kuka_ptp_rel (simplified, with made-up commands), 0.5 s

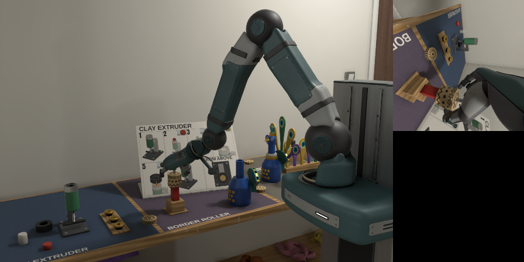R joints 54 25 134 -36 -61, 346 -436 938, -13 -72 -68, 98 -18 0, 45, tips 15 6 124, 15 88 126, 6 43 71. Torso joints 634. Base. Camera 694 746 1328, -34 -92 -19, -94 35 -2

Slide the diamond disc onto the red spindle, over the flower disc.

PTP_REL {A1 0.92, A2 -9.35, A3 -0.88, A4 10.35, A5 9.68}
GRIP(45.2)
SET_middle({middle_x 0.0, middle_y 0.2, middle_z 2.0})
